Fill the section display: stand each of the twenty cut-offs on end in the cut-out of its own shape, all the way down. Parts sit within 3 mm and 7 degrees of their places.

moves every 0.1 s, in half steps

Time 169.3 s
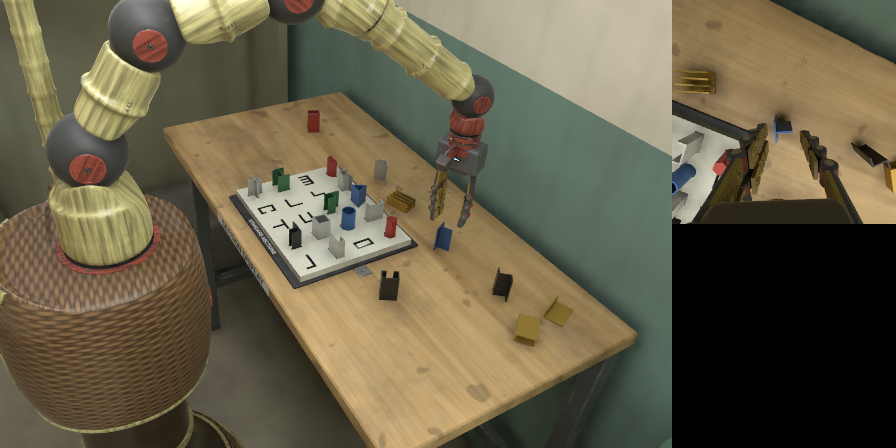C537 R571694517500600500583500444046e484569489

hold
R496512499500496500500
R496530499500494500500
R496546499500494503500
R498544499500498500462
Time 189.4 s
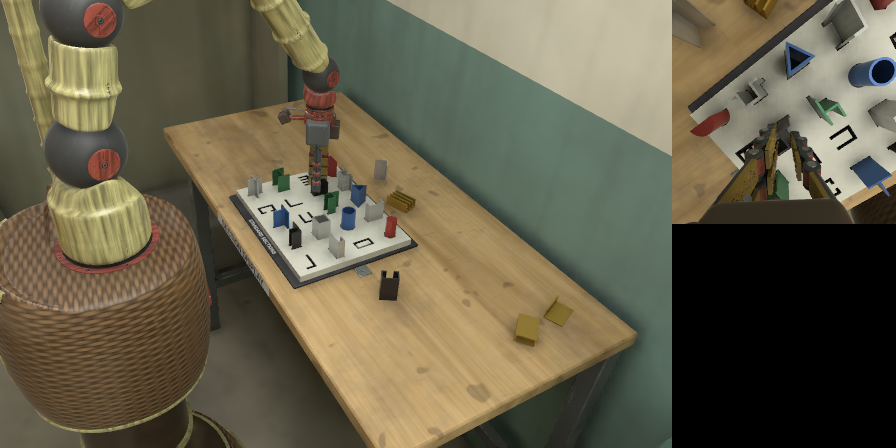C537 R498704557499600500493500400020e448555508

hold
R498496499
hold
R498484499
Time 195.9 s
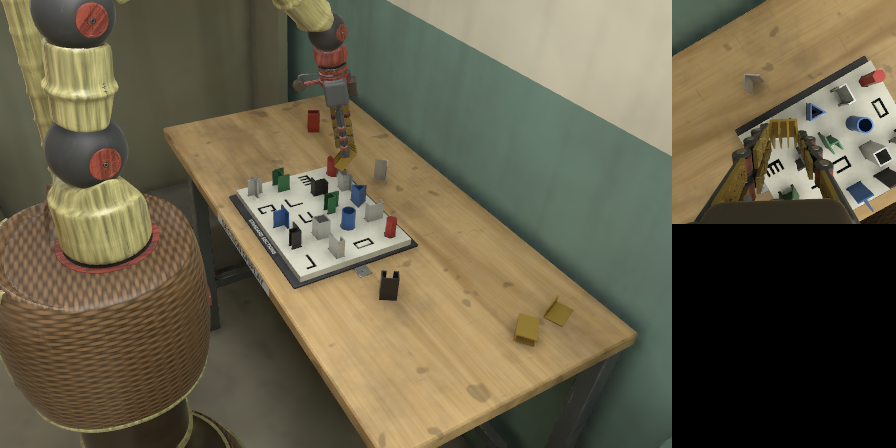C537 R511682566523597502507501400038e443548505

R417506511507460449500
R428508509508464458500
R441512507510468465500
R445514505511472468500
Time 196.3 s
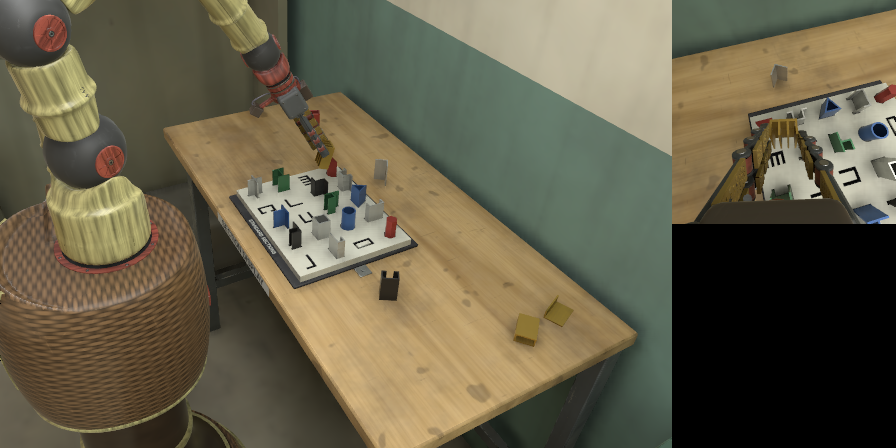C537 R497685569548586517531501405038e425549496

R445518502512472469500
R445522502515474468500e450556450
R455524502513478474500
R469524503509484482500
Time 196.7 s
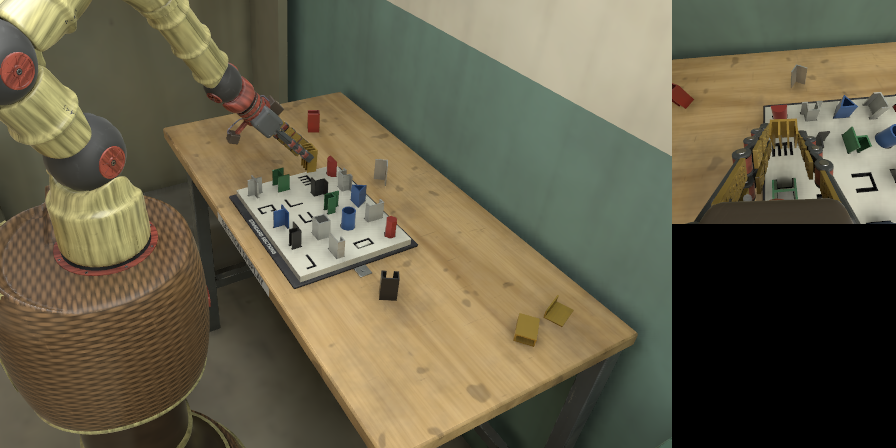C537 R487690569560573532547501411038e414560485

R485522503506490489500e493532492
R494528498e507516513
R497526498e513508523
R500518497e509506517
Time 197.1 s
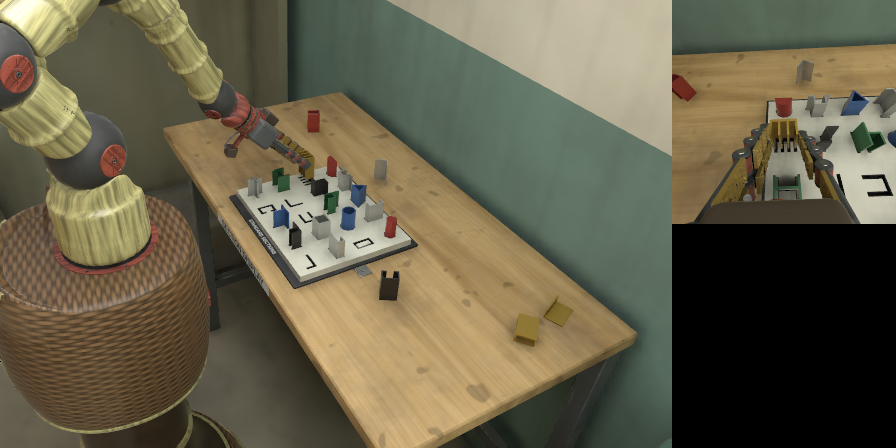C537 R486696570561571535549501413038e414565486

R498502499e505500509
R498498496
hold
hold
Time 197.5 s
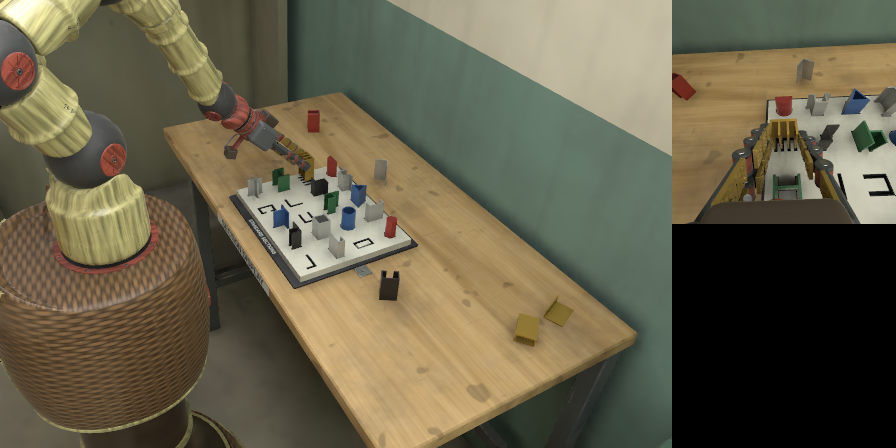C537 R486696570561571535549501413038e414565486

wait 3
R500496497
R501496496
hold
hold
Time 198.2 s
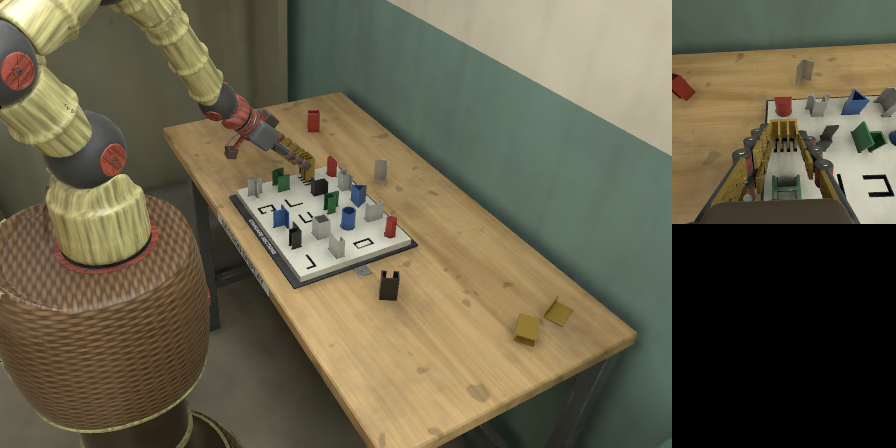C537 R486696570561571535549501413038e414565486

hold
R498500496
R498504496e504504508
R498510496501498498500e506506512
R497512498e508508516
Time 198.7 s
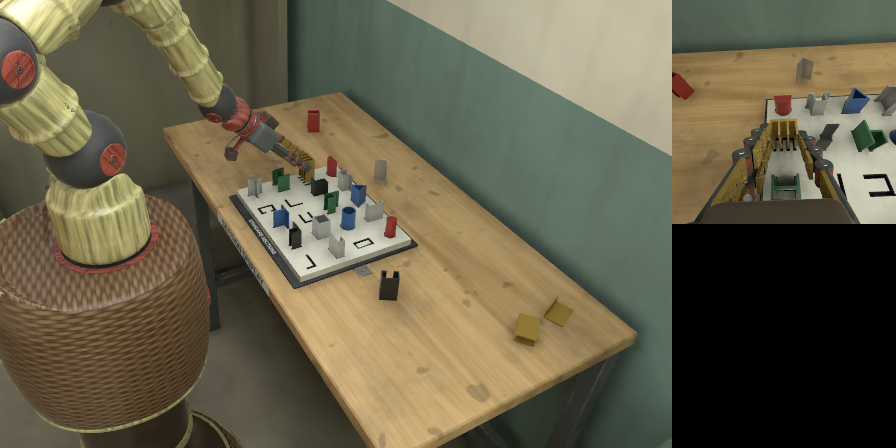C537 R486697569561571535549501413038e415565487

R497516498e508510516
R497516498e508510519
R498520496e511510522
R500516497e509510520
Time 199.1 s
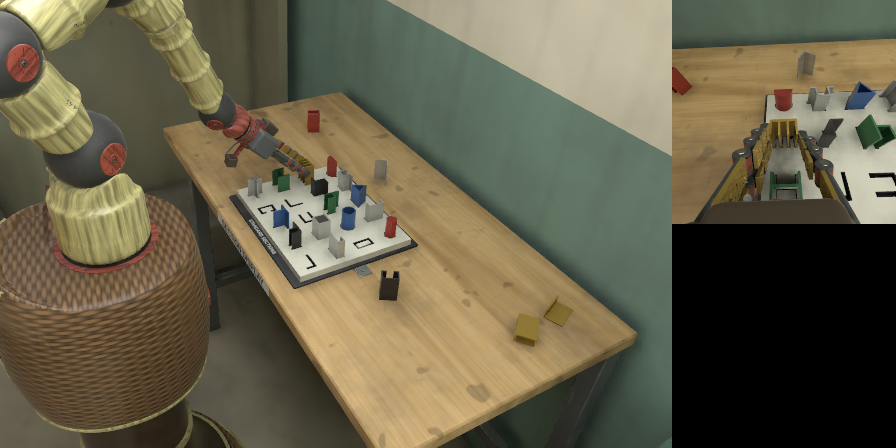C537 R486701569561571536550501413038e416567490

R500510497
hold
hold
R500498497500500500510
hold
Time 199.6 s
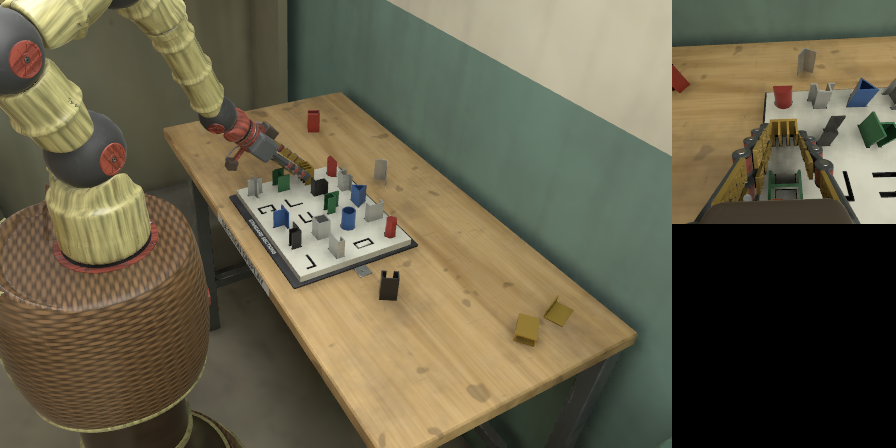C537 R486703569561571536550501413038e417568491

hold
hold
hold
hold
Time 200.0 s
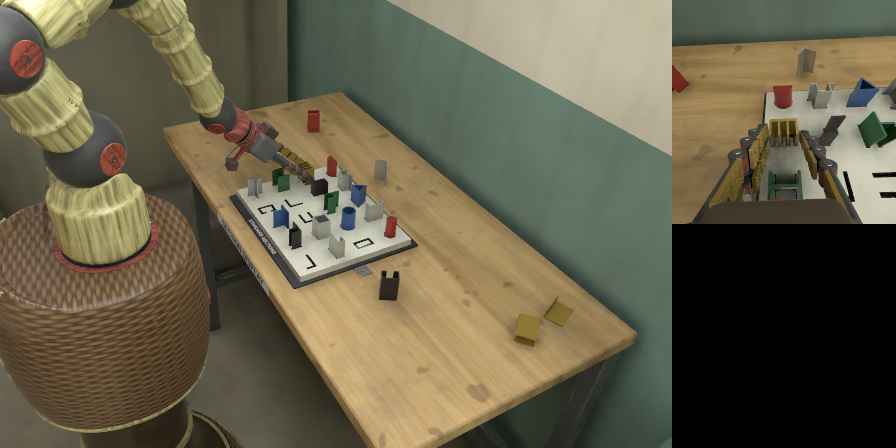C537 R486703569561571535550501413048e417568491

R495494496
R483480489
R470462486
R466446511501504493500
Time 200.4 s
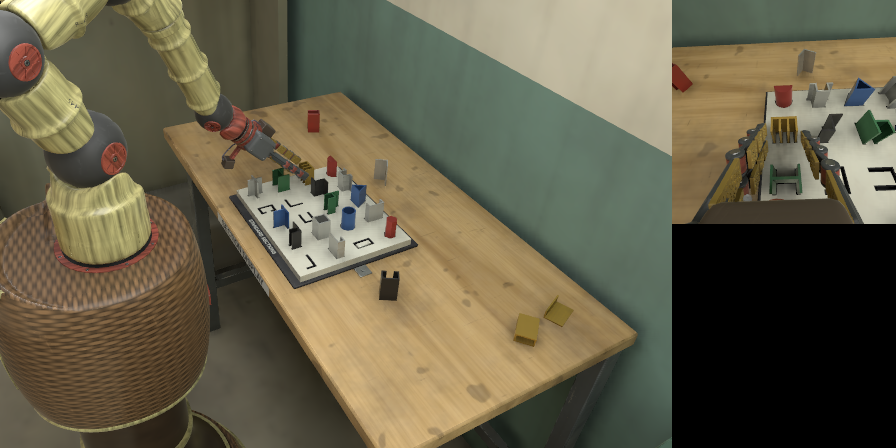C537 R483700568561571536550501413048e415565489

R474440548497510485500
R492448593494518482500
R508462619491524485494
R513476618489528494500
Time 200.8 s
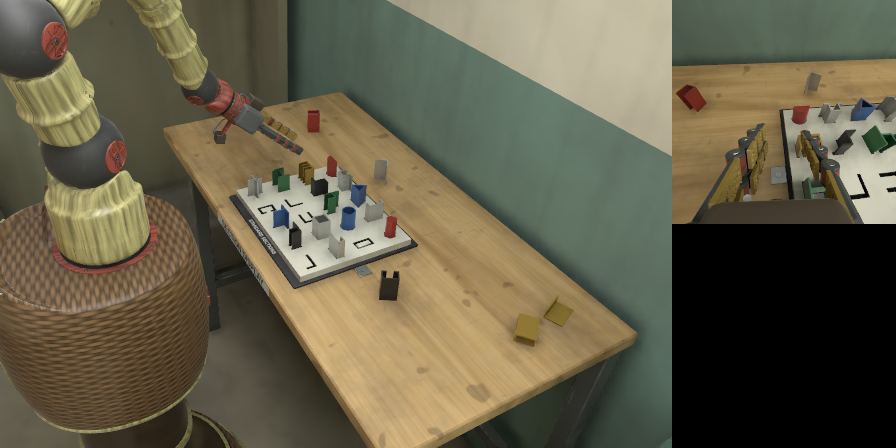C537 R481691584571565526540493409048e415562504

R510480603492528501500
R509482592494528508500
R513484590495528516500
R515488594494530523500
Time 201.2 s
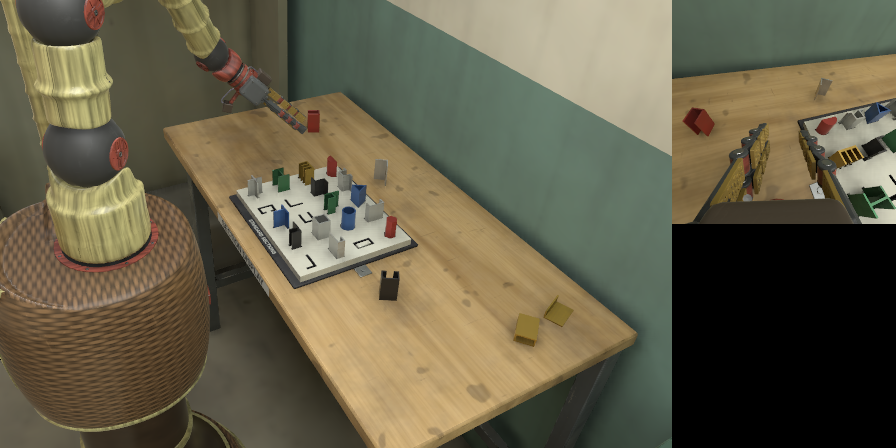C537 R483689604572569507521488403042e417566525

R517492598495528532500
R517498598498524542500
R518496599501520550500
R524498598506514556500
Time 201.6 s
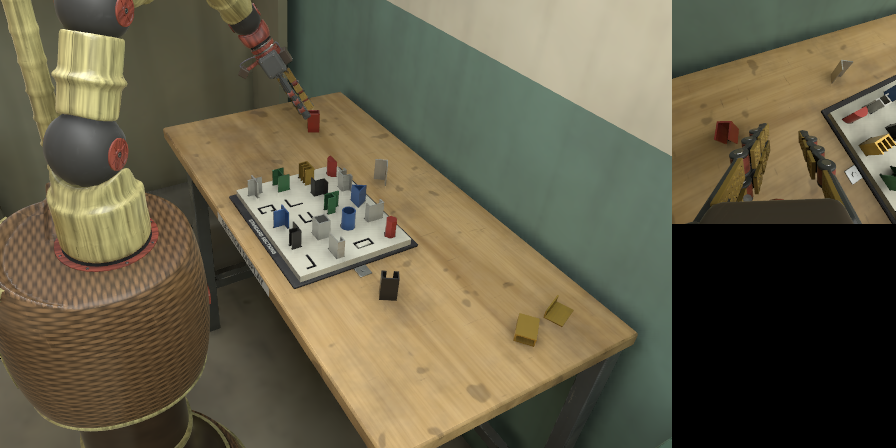C537 R486689622554584494508487401042e426573542

R524500601510508562500
R524502591511502560500
R520504575510496554500
R516510554510494542500
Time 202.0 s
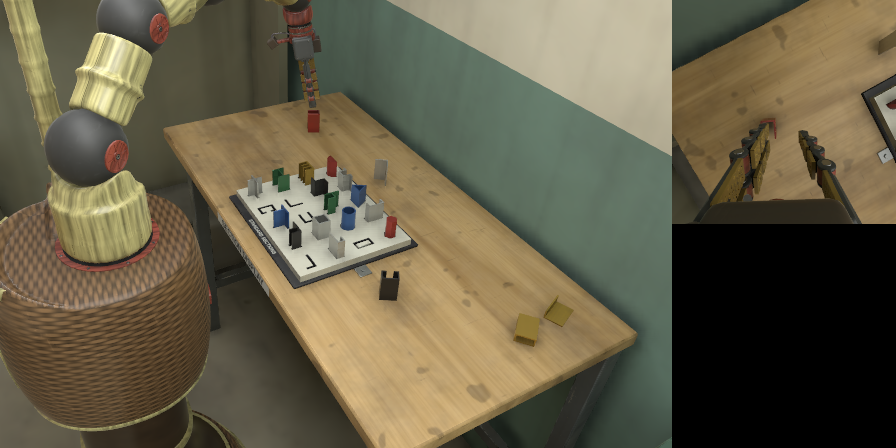C537 R491690644513599496507495400042e442587553

R508518532509494527500
R503522512506498515500
hold
hold
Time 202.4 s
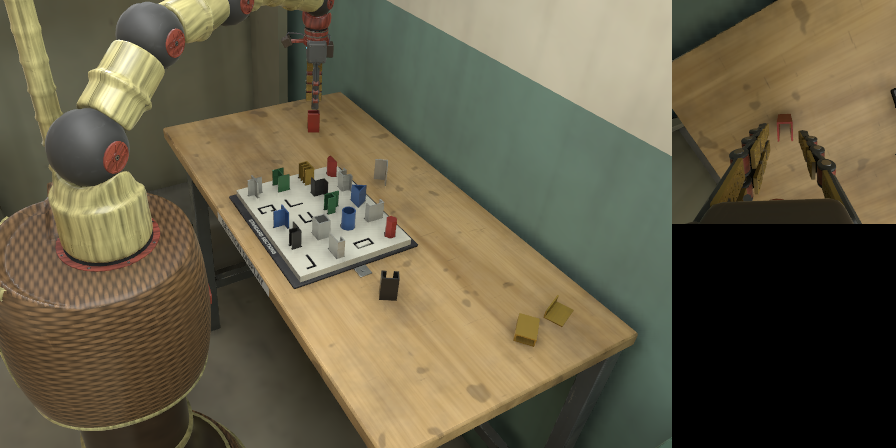C537 R492694649499600500510500400042e448596556

R498494496501500498500
hold
R500498497
R501512496
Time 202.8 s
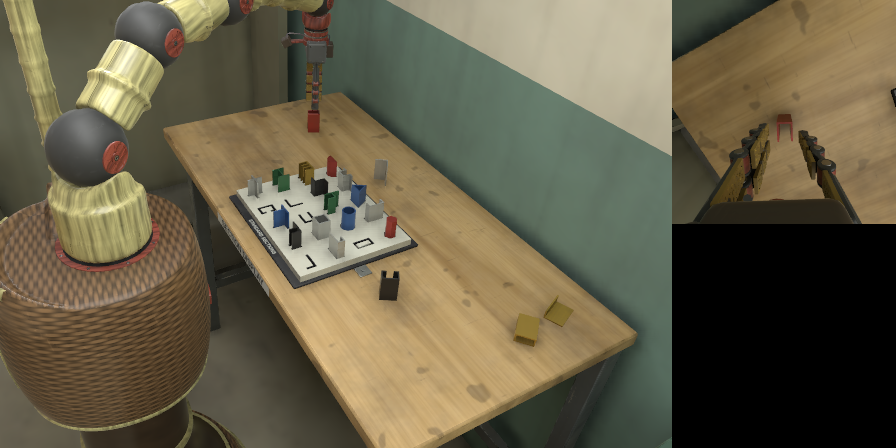C537 R492694649499600500510500400042e448595556

R499528494
R498542493
R497544495501502498466
R498536496
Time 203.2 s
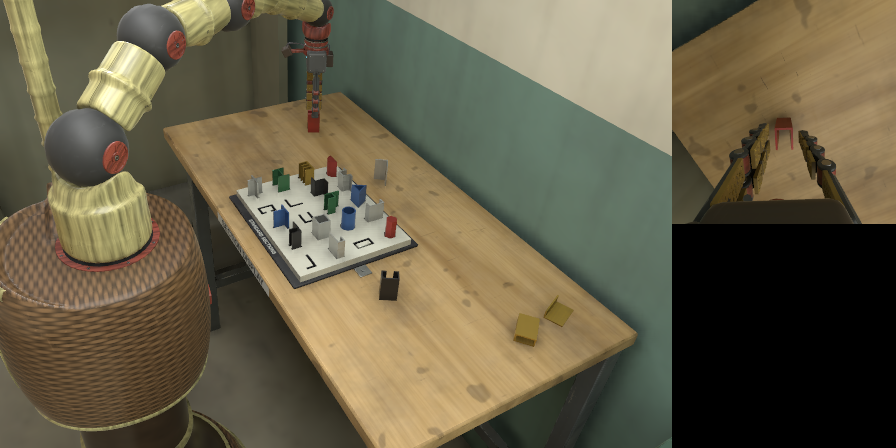C537 R492702648499600500509500400042e449599557

R498524496
R498510496
hold
R498496496
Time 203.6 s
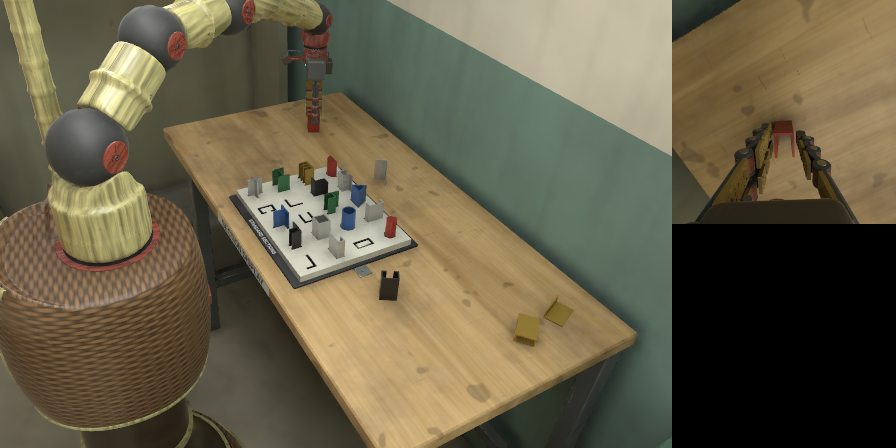C537 R492706648500600500509500400030e449601557

R498494496500500500470
hold
hold
R500488497
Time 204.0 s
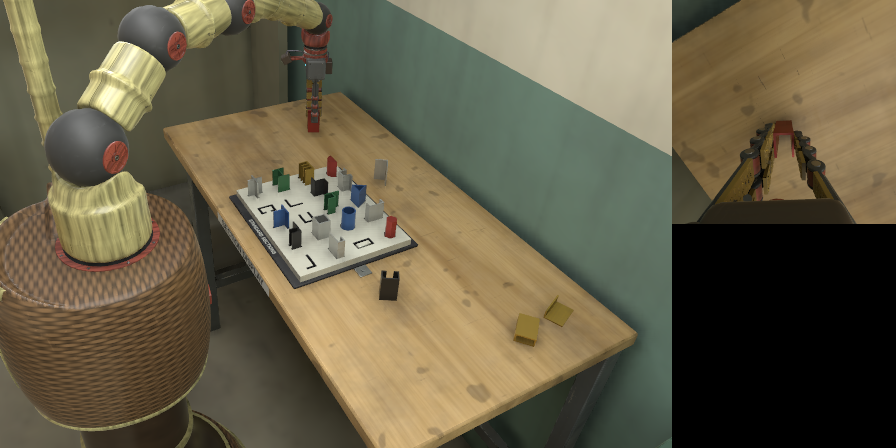C537 R492706648500600500509500400025e449601557

R498478496
R498460496
R498448496
R498444496
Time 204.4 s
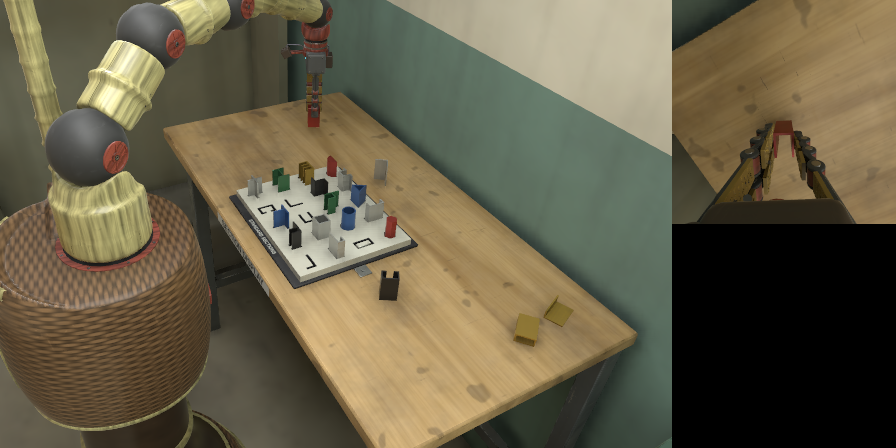C537 R492700649500600501509501400025e448597556

R499452494
R498468496
hold
hold
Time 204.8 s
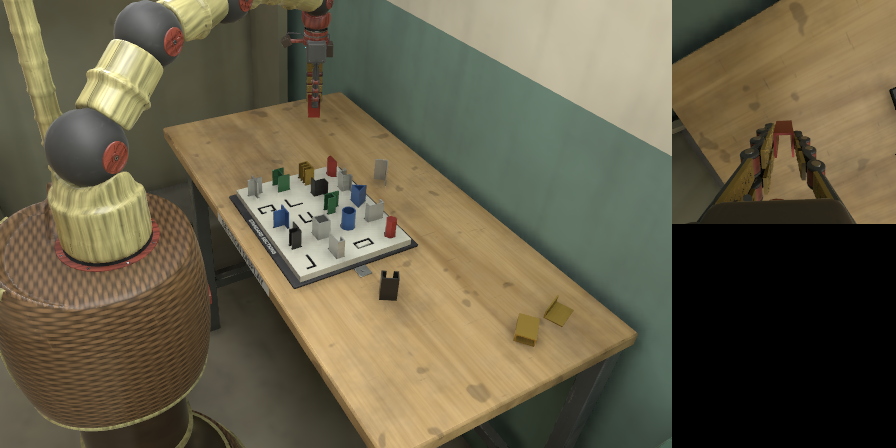C537 R492694648500600500509501400025e448594555

hold
hold
hold
hold
R499494494
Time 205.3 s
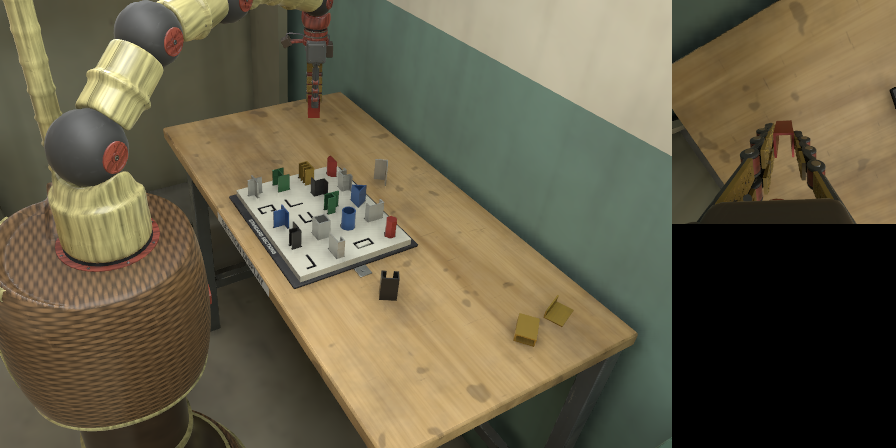C537 R492694648500600500509500400025e448594555

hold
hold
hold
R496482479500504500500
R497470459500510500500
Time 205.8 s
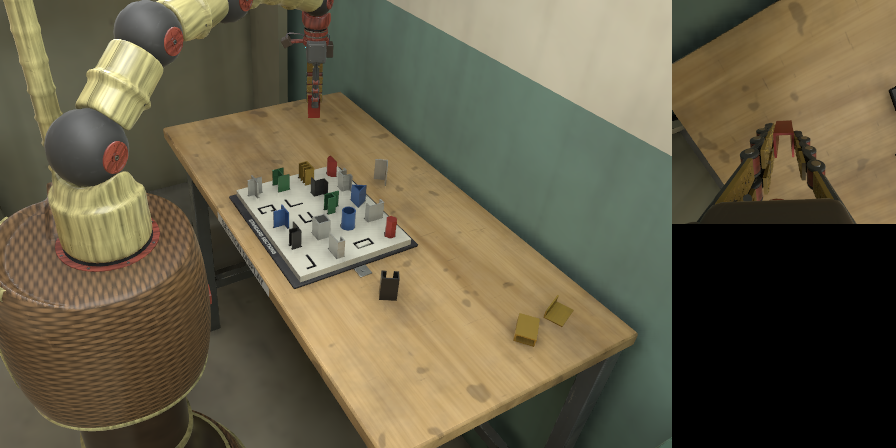C537 R492694647500600500508500400025e448593555

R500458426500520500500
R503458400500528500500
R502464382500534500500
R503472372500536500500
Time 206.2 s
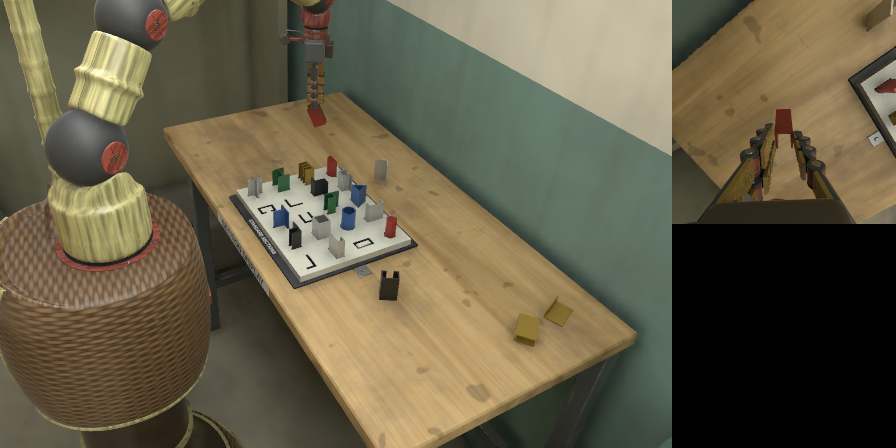C537 R493686630500600501490501400021e446575542

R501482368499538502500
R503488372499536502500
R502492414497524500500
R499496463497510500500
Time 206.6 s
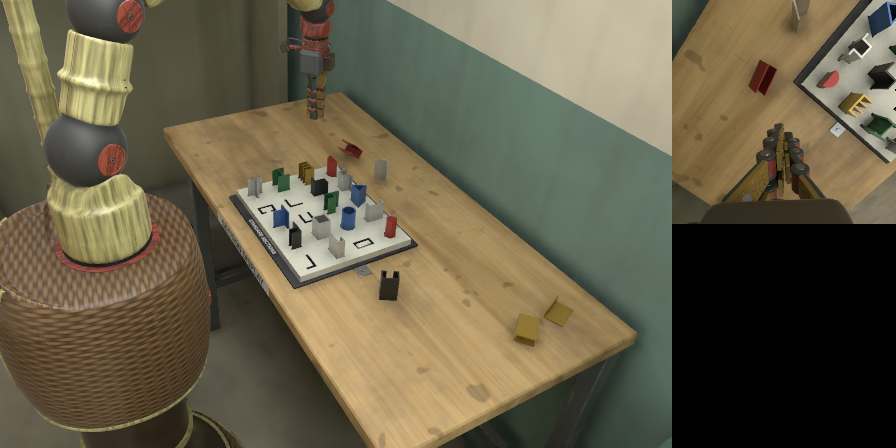C537 R494684607500600502468502405000e444561527

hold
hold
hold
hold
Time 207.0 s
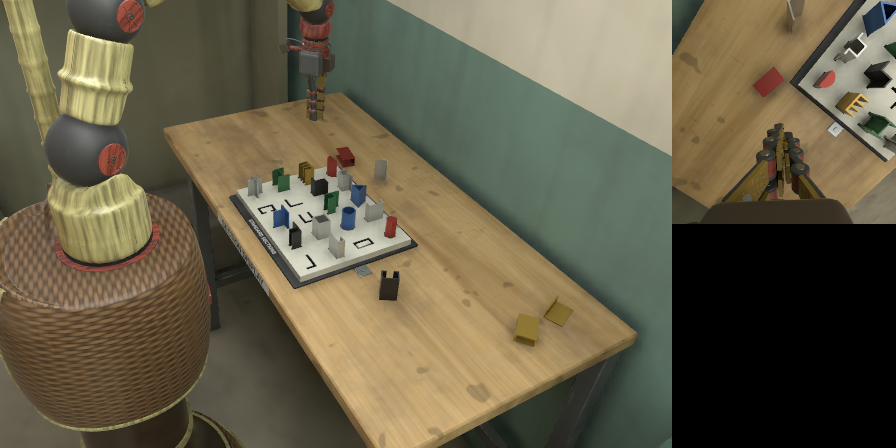C537 R494684607500600500467500406000e444562528

R506486499497510498500
R517480508491522495500
R529478521482538491500
R538484526474550484540
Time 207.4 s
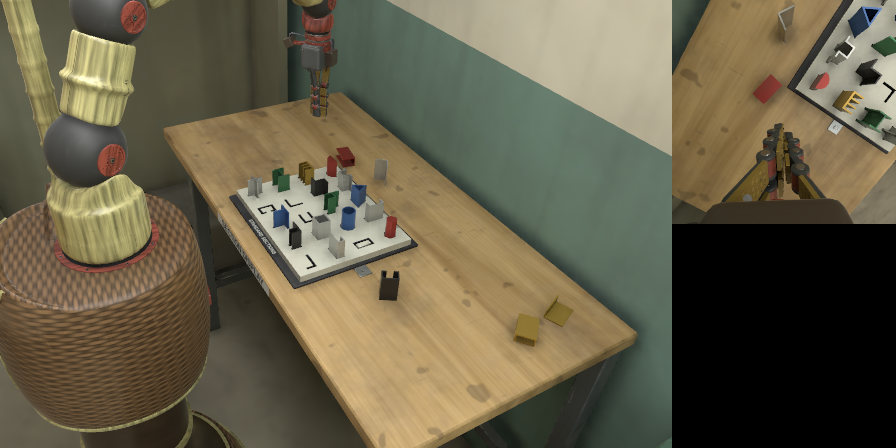C537 R497681608503600494455496411000e445564531

R543492529471558479540
R544502528469560475540
R538520523472556475540
R532536521477550474540
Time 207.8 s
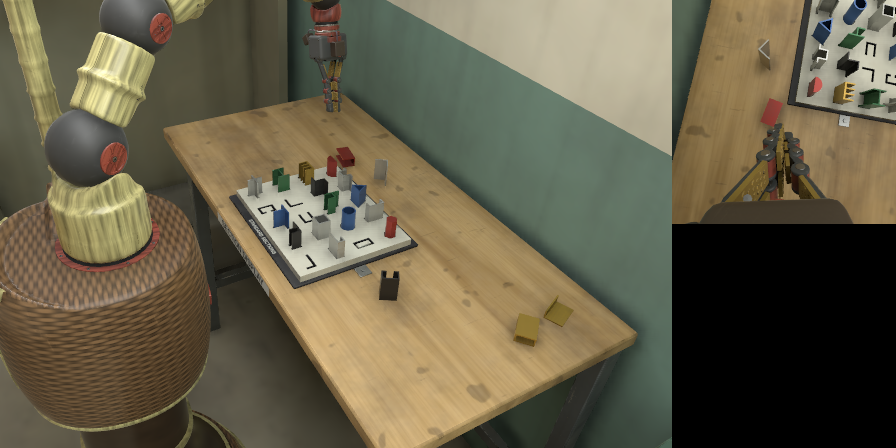C537 R505682615510595471423489437000e449581546

R527548517480544474540
R524556514483538476540
R522564510486534476537
R517558501491524483500
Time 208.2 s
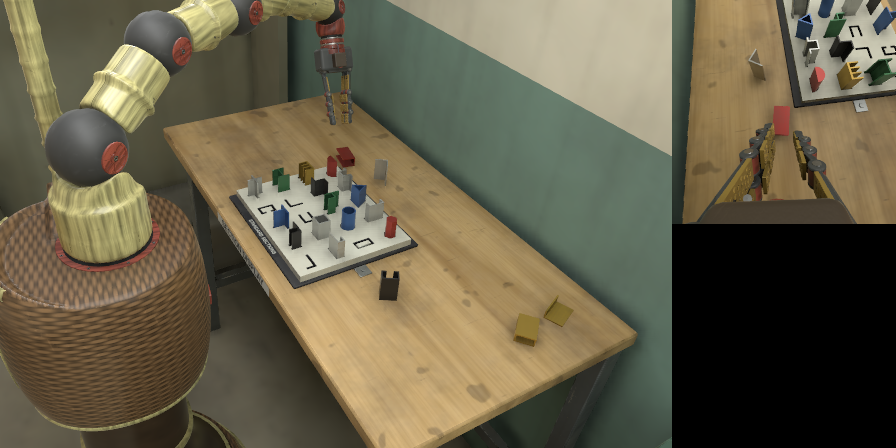C537 R511694618515588456407496462031e453604558

R510544490496512489500
R504520485
R499504489501500498500
hold
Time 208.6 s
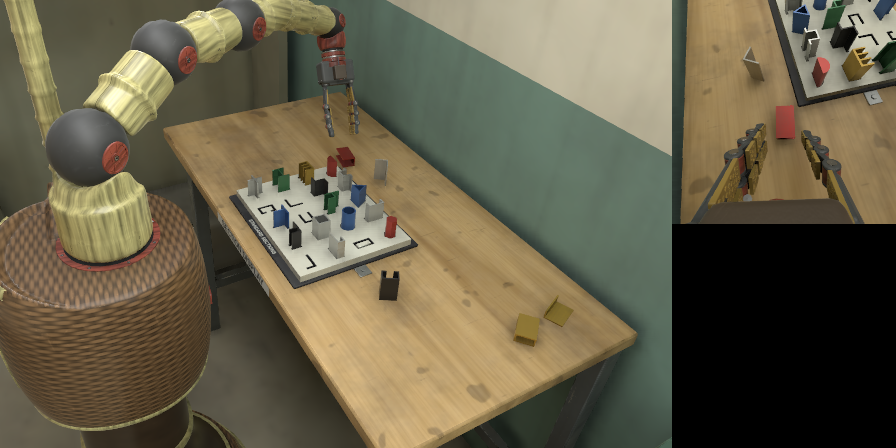C537 R512700617516587453405500468050e454610559

hold
R499516489
R499532482500502500500
R501542473
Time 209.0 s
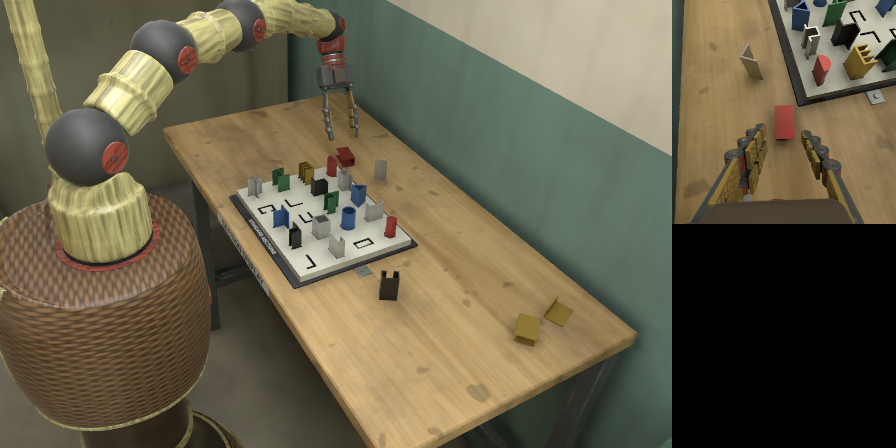C537 R512704616516587453405500468050e454611559

R504536475502500501460
R503528477502500501460
R502516484500500500460
R500508490
